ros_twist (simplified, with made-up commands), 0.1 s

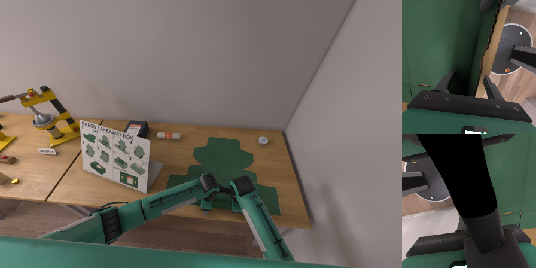R 413 -129 933, -1 -1 -100, 100 -6 -1, 3. L 425 0 900, 0 1 -100, -100 6 1, 72. Base. Camera 133 6 1732, 67 5 -74, 7 -100 0

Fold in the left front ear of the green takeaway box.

right_twist: {linear: {x: -0.002, y: -0.002, z: 0.004}, angular: {x: 0.00, y: 0.00, z: 0.00}}
right_gripper: {position: 0.043}
left_twist: {linear: {x: 0.000, y: 0.000, z: 0.000}, angular: {x: 0.00, y: 0.00, z: 0.00}}
left_gripper: {position: 0.032}
cmd_vel: {linear: {x: 0.000, y: 0.000}, angular: {z: 0.00}}
